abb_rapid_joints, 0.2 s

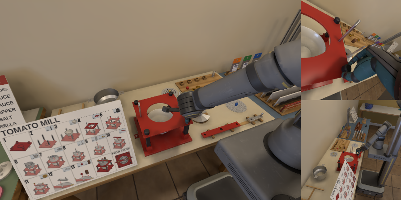R joints -104 27 -48 123 -21 50 120, 307 226 935, 0 0 -100, 69 -72 0, 12, tips 13 23 105, 13 57 105, 6 38 53. Torso joints 590. Base. Camera -15 475 1409, 71 -20 -68, -32 -95 -6
MoveAbsJ [-104.1,27.2,-47.5,122.7,-21.1,50.2,119.6], vmax, fine, tool0;
g_MoveTo 12.0;
Set_thumb [13.0,22.6,104.6];
Set_index [13.0,56.8,105.3];
Set_middle [5.8,37.6,53.0];
Set_torso [590.1];
Set_base [0.0,0.0,0.0];

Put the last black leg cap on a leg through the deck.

MoveAbsJ [-104.1,27.1,-47.6,122.7,-21.1,50.2,119.5], vmax, fine, tool0;
g_MoveTo 20.5;
Set_thumb [13.0,15.8,104.6];
Set_index [13.0,62.3,105.3];
Set_middle [5.8,36.6,57.5];
Set_base [0.0,-0.2,0.0];
